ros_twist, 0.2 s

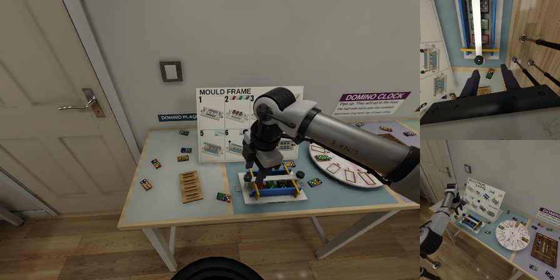R 571 -90 988, 2 1 -100, -91 -40 -2, 47. Base. Head 6 41. Camera 253 9 1386, 75 8 -66, 10 -99 0

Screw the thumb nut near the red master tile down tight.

twist: {linear: {x: -0.108, y: -0.017, z: 0.091}, angular: {x: -0.01, y: 0.02, z: 0.00}}
gripper: {position: 0.050}
cmd_vel: {linear: {x: 0.000, y: 0.000}, angular: {z: 0.00}}
head: {pan: 0.00, tilt: 0.00}
